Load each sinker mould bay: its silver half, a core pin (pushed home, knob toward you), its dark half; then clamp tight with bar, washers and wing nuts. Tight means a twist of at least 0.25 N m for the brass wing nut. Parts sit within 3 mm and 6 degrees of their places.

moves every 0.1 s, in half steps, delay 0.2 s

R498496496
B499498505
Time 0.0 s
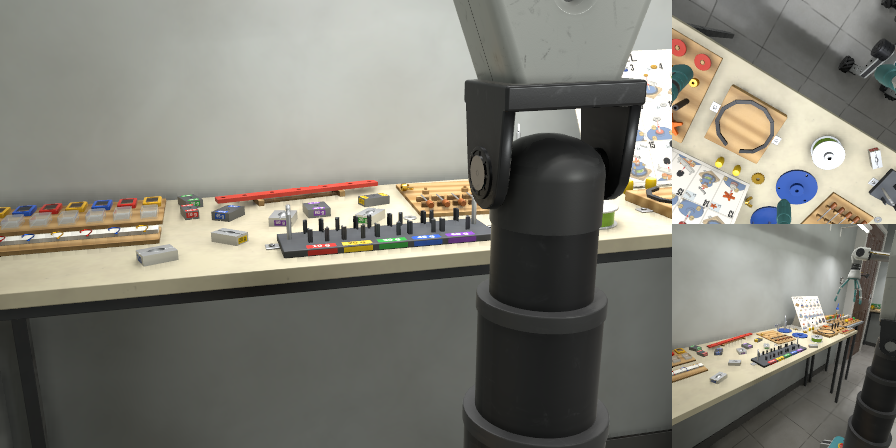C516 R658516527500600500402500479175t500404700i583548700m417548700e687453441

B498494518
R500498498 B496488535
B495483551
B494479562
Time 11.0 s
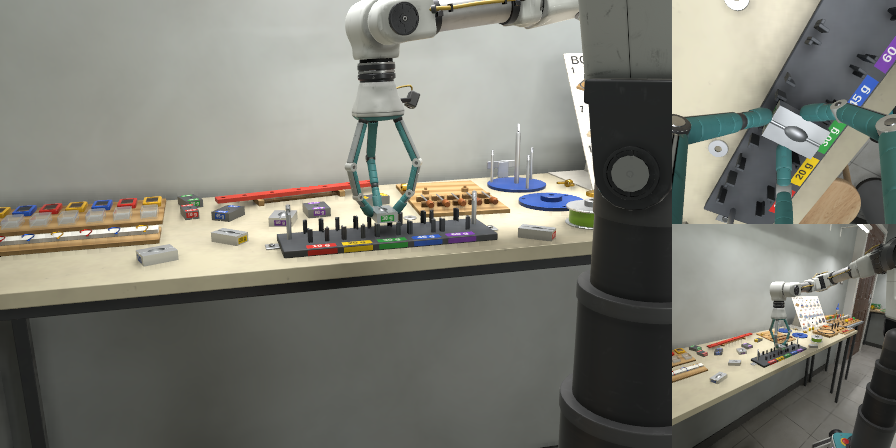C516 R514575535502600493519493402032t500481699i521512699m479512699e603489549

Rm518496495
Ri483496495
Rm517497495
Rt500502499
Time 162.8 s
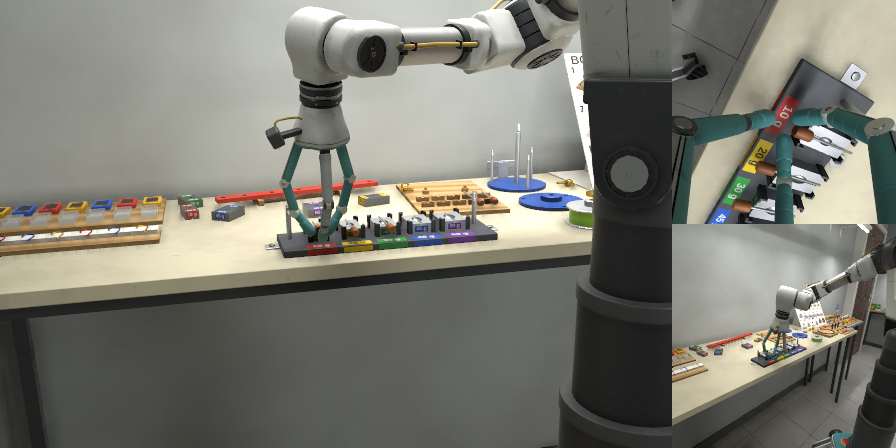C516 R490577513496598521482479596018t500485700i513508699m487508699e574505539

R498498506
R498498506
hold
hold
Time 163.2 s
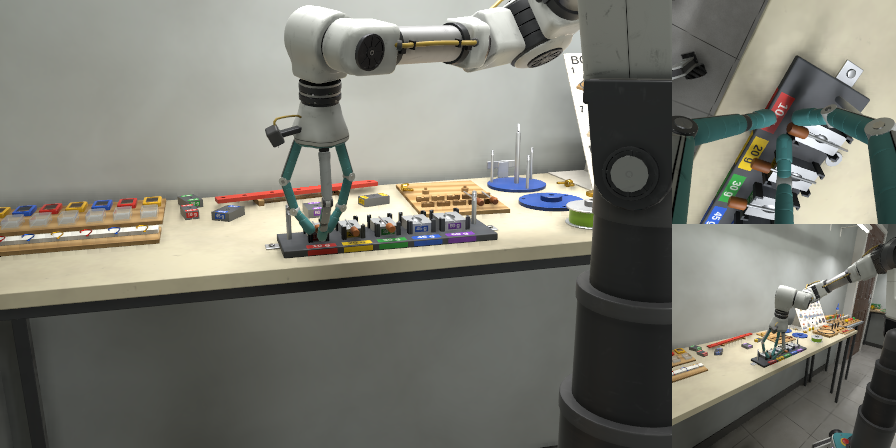C516 R489577515496598521482479596018t500485700i513508699m487508699e575505539

R500496500
hold
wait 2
Ri497498501m503499501
hold
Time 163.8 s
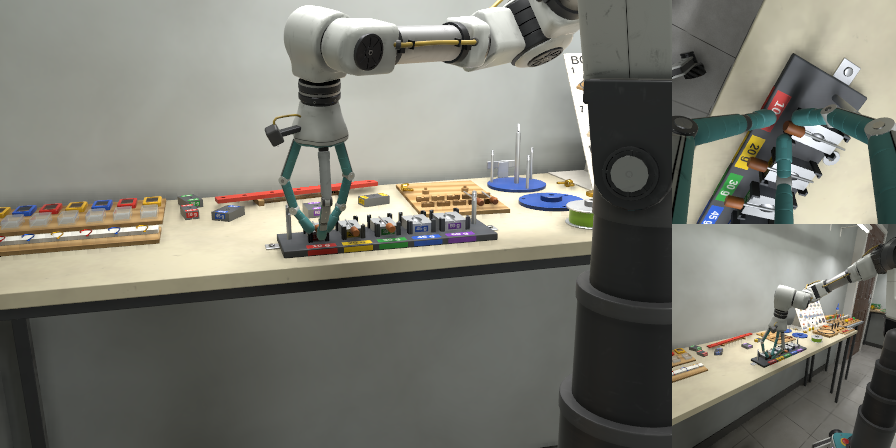C516 R489576515496598521482479596018t500485700i513508699m487507699e575505539

Rm503499501
Ri496498500m503499501
Ri495498499m504498500
Ri495498499m505498499
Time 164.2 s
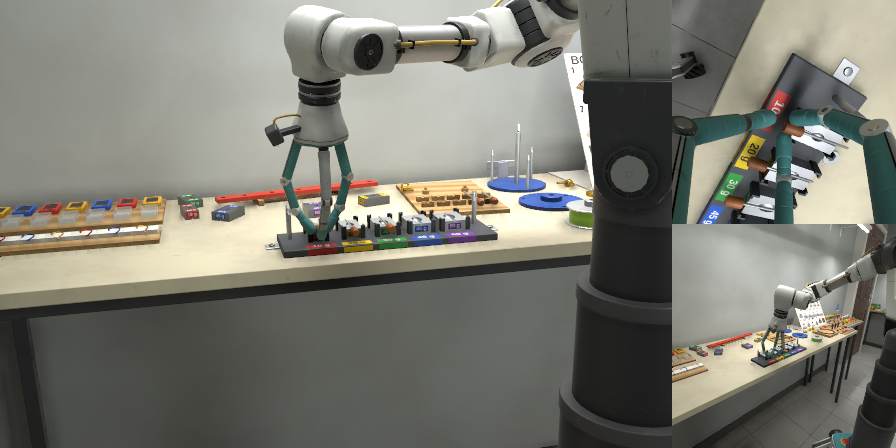C516 R489576515496598521482479596015t500485700i511506701m489506701e575505539

Ri493498498m507497498
Ri492499498m508498498
Ri492500498
Ri491500498m509500498
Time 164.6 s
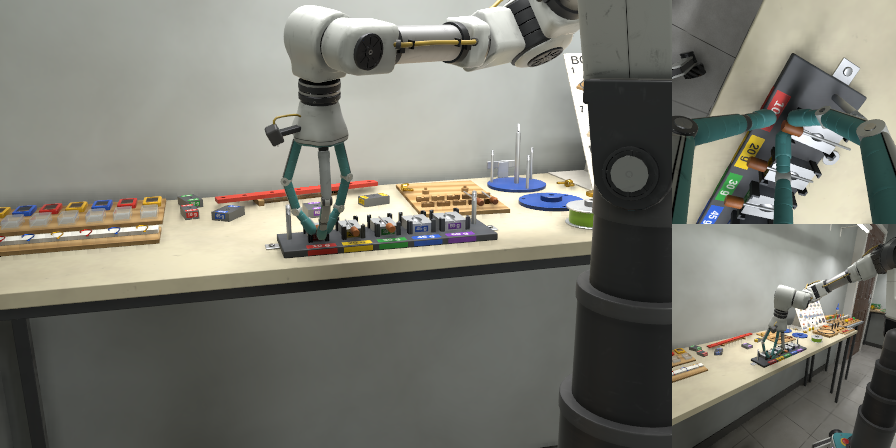C516 R489576515496598521482479596013t500485700i510505701m489505701e575505539

hold
hold
R501498496
hold
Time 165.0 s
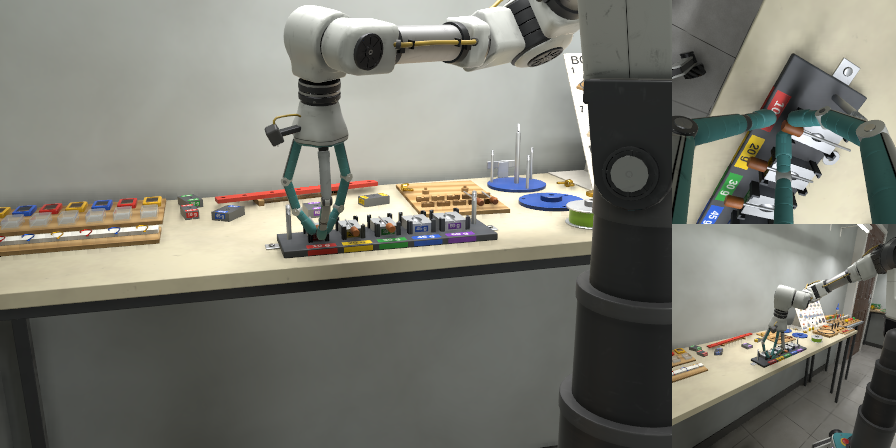C516 R489576515496598521482479596013t500485700i510505701m489506702e575505539

R502496494
R503496492
R502496489
R502498489
R502498489
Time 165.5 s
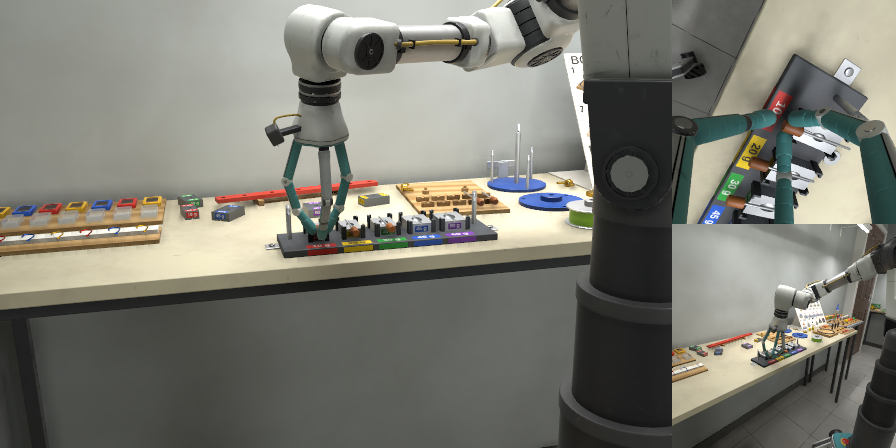C516 R490576515496598521482479596013t500485700i510506701m489506702e575505539

R502498489
hold
hold
hold
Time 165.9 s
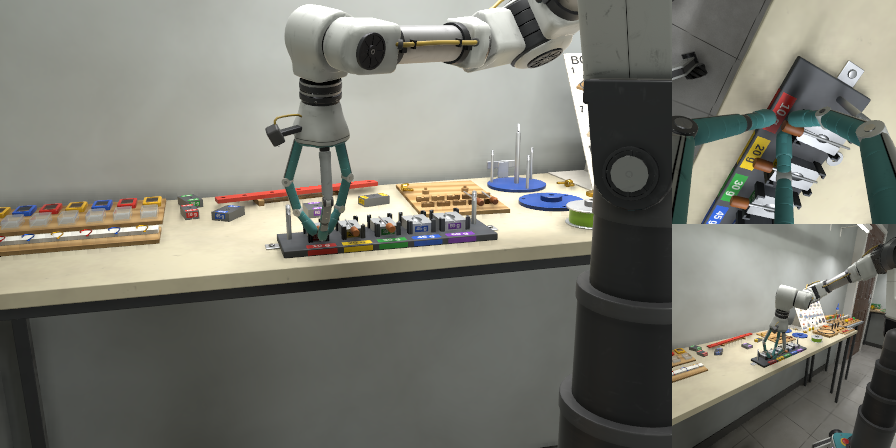C516 R490576513496598521482479596013t500485700i510506701m489506702e574505539

hold
R499498497498506499500
R499498497496510499500
R498500496496510499500
hold
R499502497500504500500
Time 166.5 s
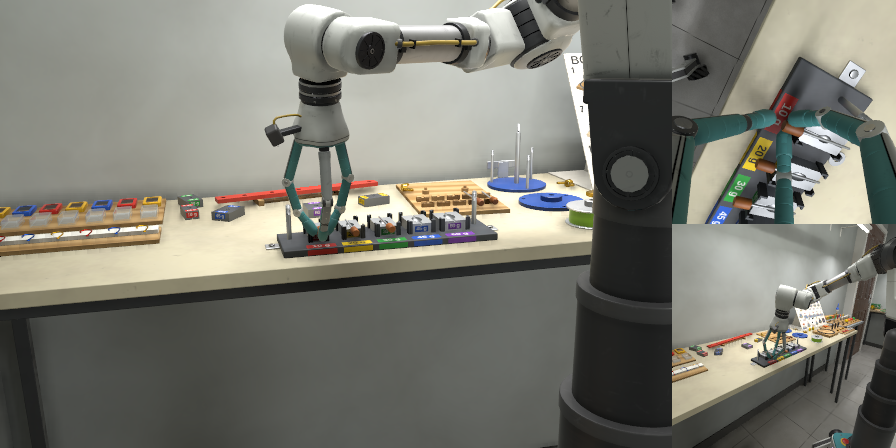C516 R490576513497598519485480597013t500485700i510506701m489506702e574506538

hold
hold
hold
hold
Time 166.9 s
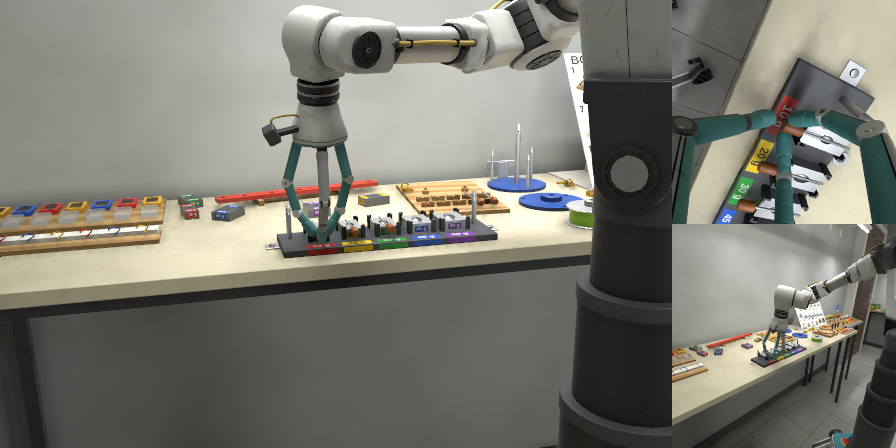C516 R490577513498598519487481597013t500485700i510506701m489506702e574506538

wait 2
R501500498
R501502498
R501504498
hold
R501502498
